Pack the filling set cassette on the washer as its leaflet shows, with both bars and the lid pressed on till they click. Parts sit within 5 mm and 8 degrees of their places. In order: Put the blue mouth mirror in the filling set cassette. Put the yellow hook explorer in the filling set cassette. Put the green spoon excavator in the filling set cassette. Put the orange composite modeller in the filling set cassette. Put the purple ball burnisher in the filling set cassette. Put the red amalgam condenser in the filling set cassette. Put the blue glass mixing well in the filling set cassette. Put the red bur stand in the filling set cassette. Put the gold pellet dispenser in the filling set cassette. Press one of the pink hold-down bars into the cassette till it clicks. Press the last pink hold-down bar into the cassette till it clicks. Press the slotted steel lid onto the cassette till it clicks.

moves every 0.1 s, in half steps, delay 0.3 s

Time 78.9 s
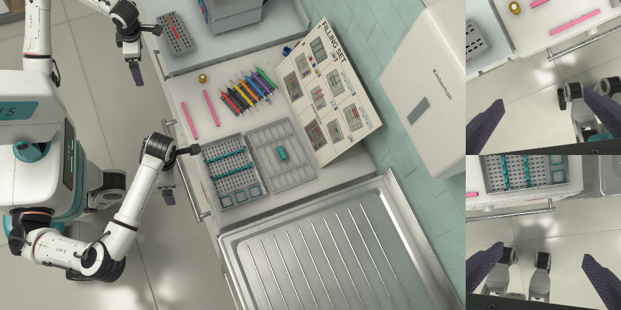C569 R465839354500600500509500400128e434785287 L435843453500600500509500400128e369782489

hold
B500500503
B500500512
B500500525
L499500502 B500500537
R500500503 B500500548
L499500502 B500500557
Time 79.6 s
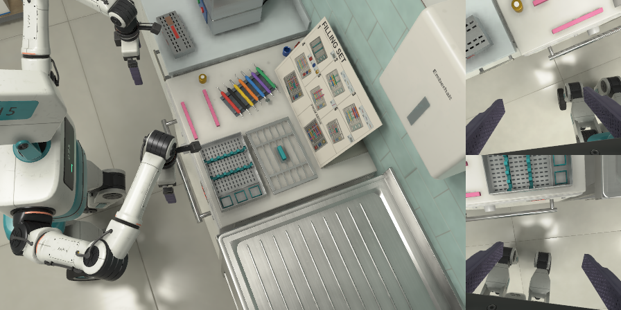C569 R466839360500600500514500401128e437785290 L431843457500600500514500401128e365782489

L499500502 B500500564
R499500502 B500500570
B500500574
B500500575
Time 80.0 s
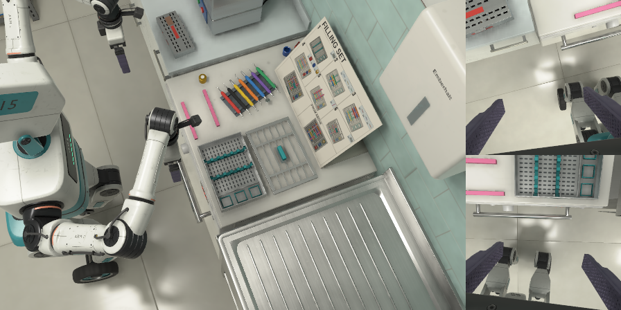C569 R465839380500600500532500405128e449785305 L413843469500600500532500405128e344782489

B500500575
R500500500 B500500573
B500500568
B500500561
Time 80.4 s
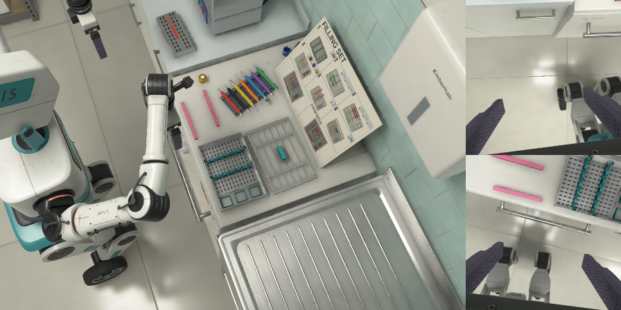C569 R460839402500600500551500414128e460785328 L391843479501600500551500414128e316782484

B500500553
R501500498 B500500544
B500500533
R501500498 B500500521
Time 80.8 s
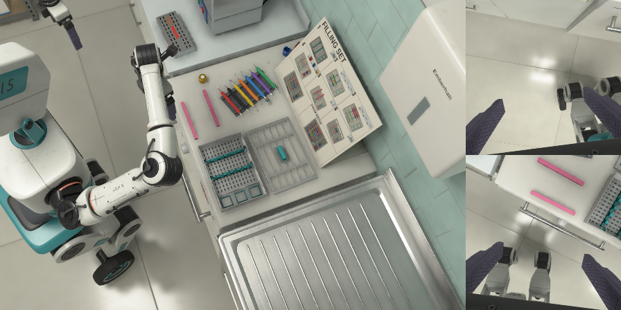C569 R451839421500600500566500425128e466785349 L369843484501600500566499425128e294782474

L503500500 B501500509
R501500498 B507500502
B518500499
B532500499
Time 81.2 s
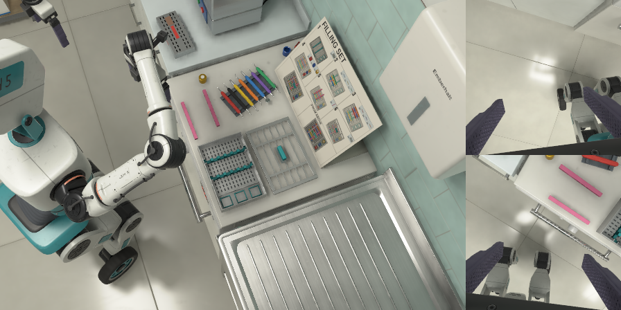C569 R448839428500600500571500430128e467785357 L361843484501600500571500430128e287782469

B545500500
B554500501
B559500500
B559500500
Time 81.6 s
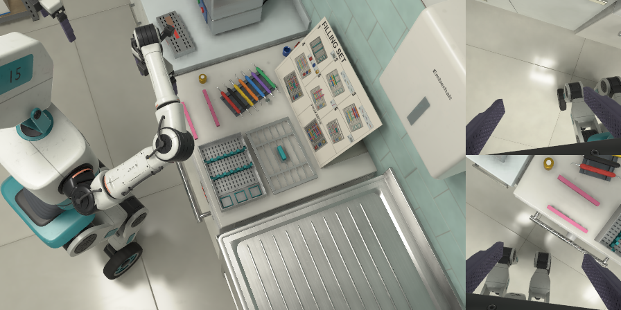C569 R459839439500600500571500430128e476785365 L372843496501600500571500430128e297782478

B556500500
B550500500
B541500499
B528500500
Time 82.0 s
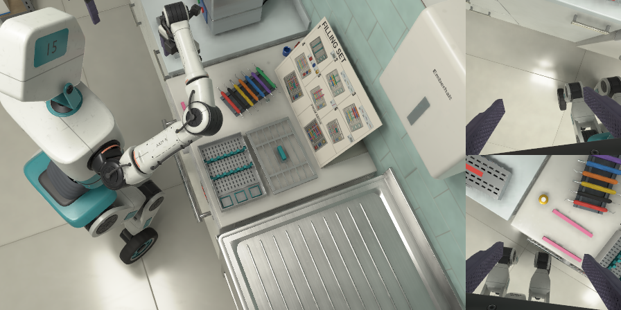C569 R477839457500600500571500430128e494785384 L390843514500600500571500430128e315782497

B514500500
B503500498
B498500493
B499500486
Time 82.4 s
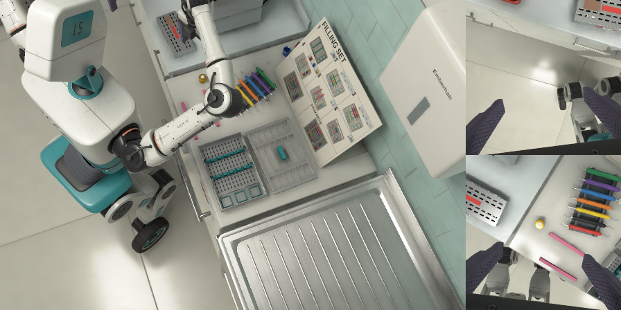C569 R485840465500600500571500430128e504785393 L398843522500600500571500430128e324782507

B500500479
R503502500 B501500473
L501500498 B501500466
B501500460
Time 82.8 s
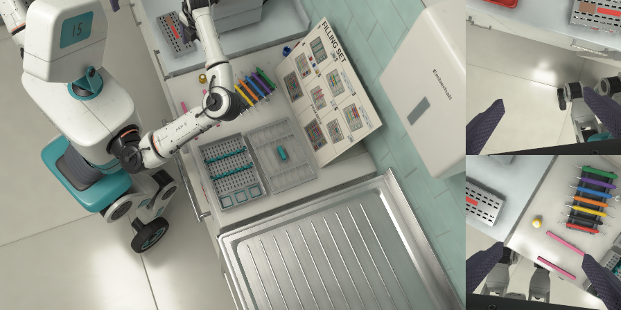C569 R486839461500600500568500427128e503785388 L402843521500600500568500427128e328782509

R501500498 L503500500 B500500454
B500500449
B500500443
B500500438
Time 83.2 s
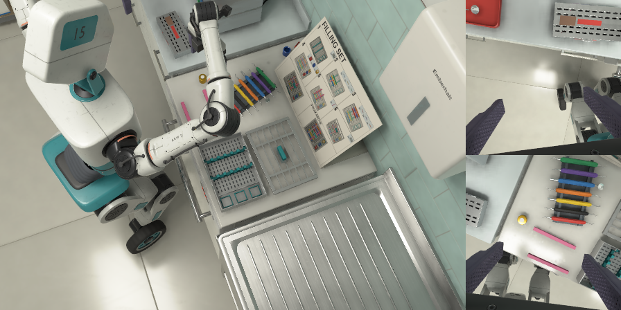C569 R493840449500600500559500419128e500786375 L416843519500600500559500419128e341782516

B500500434
B500500430
B500500426
L501500498 B500500423
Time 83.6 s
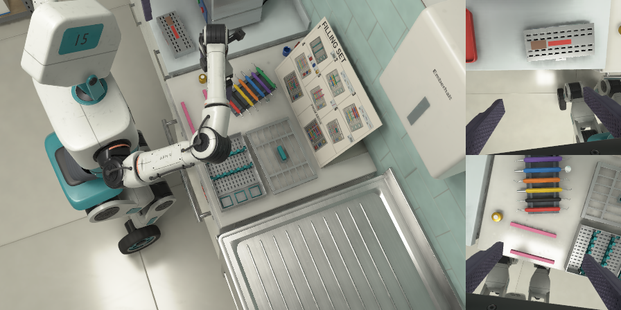C569 R499839429500600500543500410128e493786355 L438843512500600500543500410128e363782523

B500500421
B500500420
B500500418
B500500417
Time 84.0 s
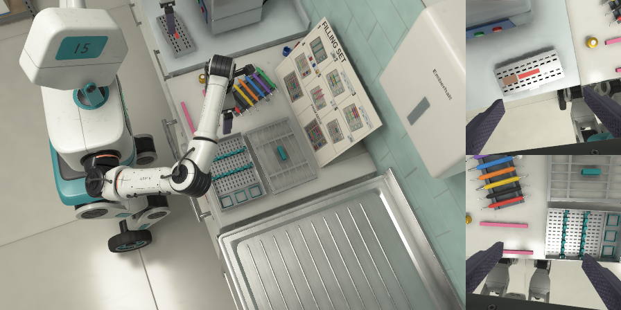C569 R502839403500600500521500402128e479786333 L462843498500600500521500402128e392782526

R500500497 B500500417
B500500417
B500500418
B500500420
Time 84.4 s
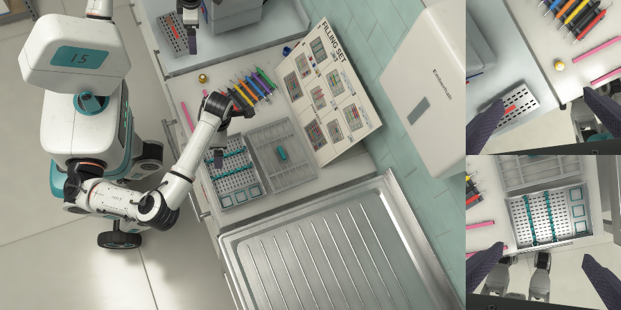C569 R497839372500600500492500400128e458786313 L486843475500600500492500400128e423782522

B500500422
B500500425
B500500428
B500500432
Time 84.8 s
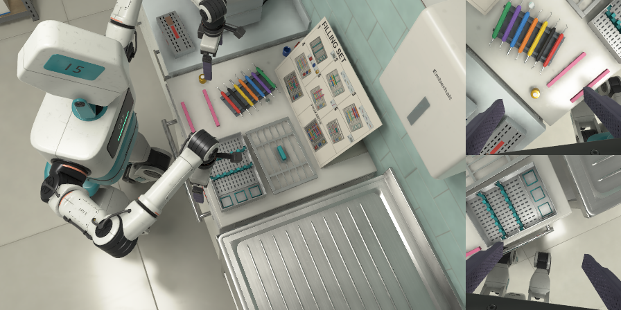C569 R486839347500600500468500405128e434786300 L500843450500600500468500405128e451782511

R502500501 B500500436
B500500440
B500500445
B500500451
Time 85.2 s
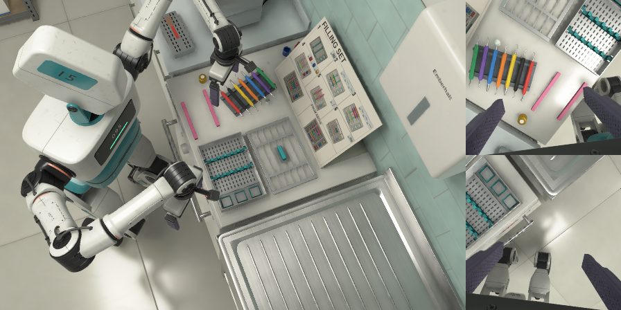C569 R475839331500600500451500413128e411786293 L507843429500600500451500413128e473782496

L500500503 B500500457
B500500462
R500500503 B500500469
B500500476
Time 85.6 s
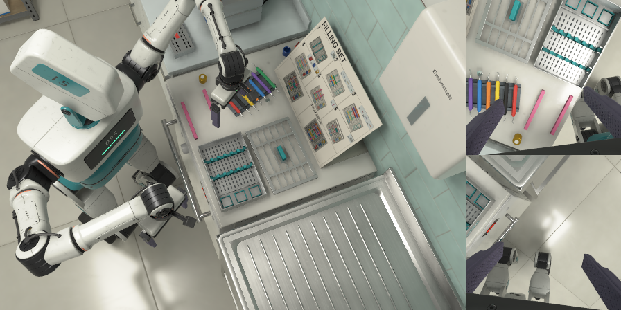C569 R462839319500600500438500421128e393786292 L509843411500600500438500421128e486782483

B500500482
R502498501 L500500503 B500500489
B500500496
hold
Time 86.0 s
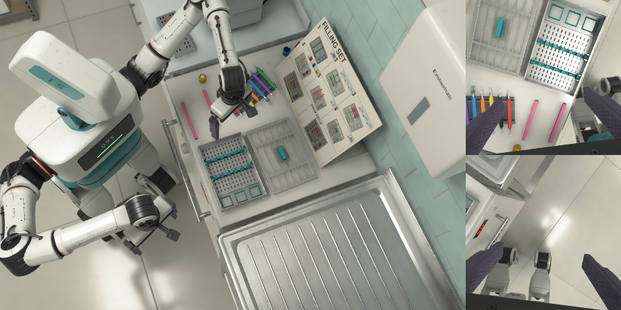C569 R455839314500600500432500427128e385786292 L509843402500600500432500427128e492782475

hold
hold
L507510517500502500460
L515524537500502500460
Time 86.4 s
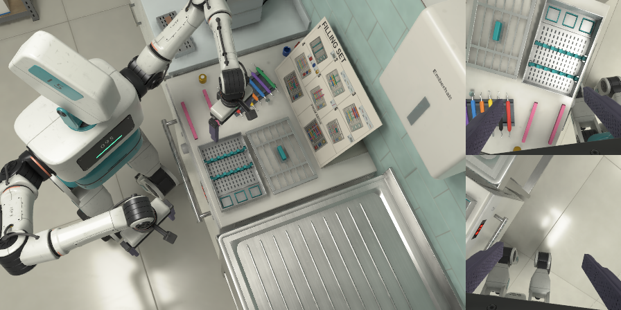C569 R455839314500600500432500427128e384785292 L509843402500600500432500427128e492782475

L525540565500504500460
L534550586500506500500
L534552589500506500460
L531548583503506500460
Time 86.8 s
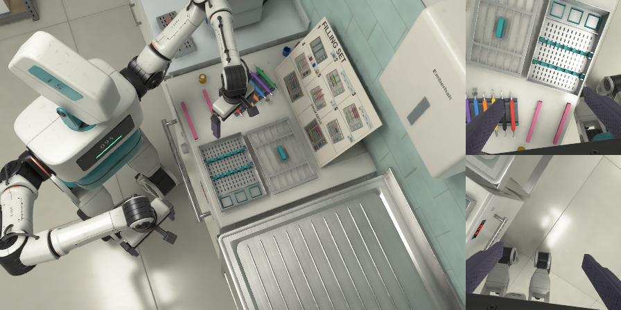C569 R455839313500600500432500427128e384785292 L513849412500600499430499429107e493790482

L527540569503504500460
L517526544503500500460e512594511
L509514524504500498478e505536504
L504508514504502498500e489490512
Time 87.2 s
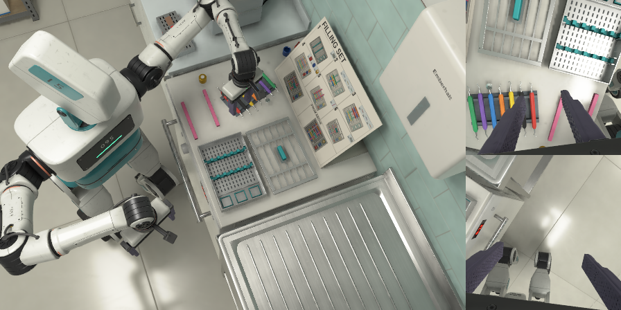C569 R455839314500600500432500427128e384785292 L519859428499600498427498431028e497820494

L504510517503504500500
L507510519
L505510518
L505510515
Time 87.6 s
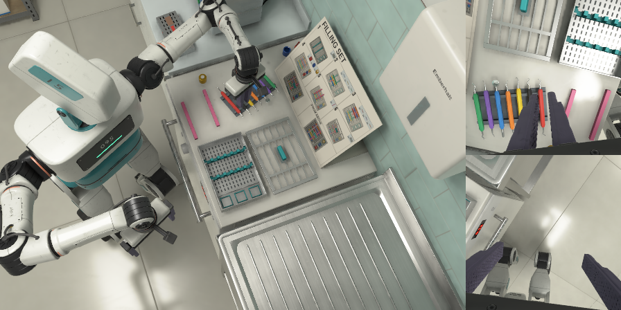C569 R455839314500600500432500427128e384785292 L521861431500600500426500432016e494820496

L505508515e474470514
L508508515e477472511
L507510517e478476510
L505510515500502500500e479480508
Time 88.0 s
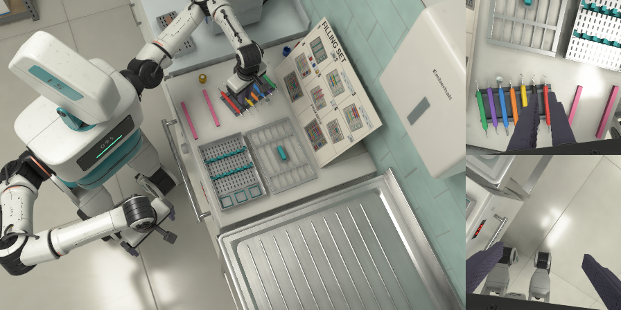C569 R455839314500600500432500427128e384785292 L522863435500600500426500432016e488813500

L505508515e483486507
L513518533500502500500e472484513
L527540566500504500500e452480524
L536556590500506500500e443476525
